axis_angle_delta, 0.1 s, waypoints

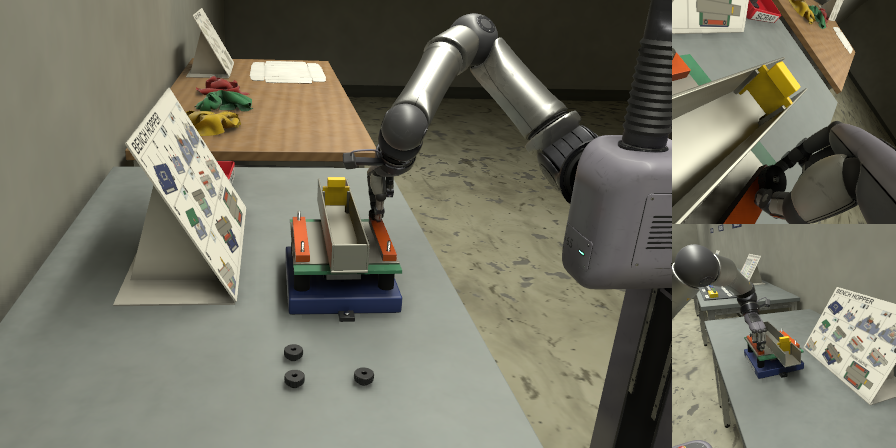R 411 -174 110, 0 0 -100, 4 -100 0, 11, tips 13 23 104, 12 56 106, 5 37 53, -8 36 46. Base. Camera 617 876 522, -12 -92 -38, -99 11 4

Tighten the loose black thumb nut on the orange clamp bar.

position: -0.1 0.0 0.1; rotation: 0.02 0.00 1.00 4.5; gripper: 0.0; thumb: 0.0 -0.1 0.0; index: 0.1 -0.1 0.0; middle: 0.0 0.0 0.0; ring: 0.0 0.0 0.0
base: 0.0 0.0 0.0
